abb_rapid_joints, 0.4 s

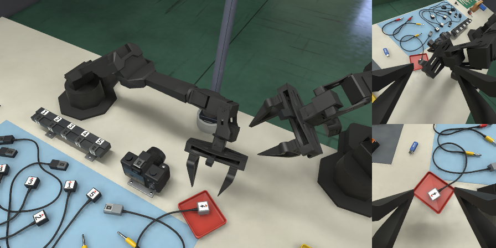R joints 77 53 32 -34 88 -105, 301 87 966, 56 -2 -83, 1 -100 4, 66. L joints 49 -28 117 19 52 169, 243 177 1132, 22 -66 -72, -83 -51 21, 66. Camera 660 184 1623, -61 -26 -75, -38 92 -1
T_ROB_R: MoveAbsJ [77.3,53.5,31.7,-33.6,88.2,-105.2], vmax, fine, tool0;
T_ROB_R: g_MoveTo 65.9;
T_ROB_L: MoveAbsJ [49.2,-28.2,116.5,19.4,51.7,169.0], vmax, fine, tool0;
T_ROB_L: g_MoveTo 66.0;

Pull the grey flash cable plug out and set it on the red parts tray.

T_ROB_R: MoveAbsJ [77.3,53.4,31.2,-33.6,88.5,-105.3], vmax, fine, tool0;
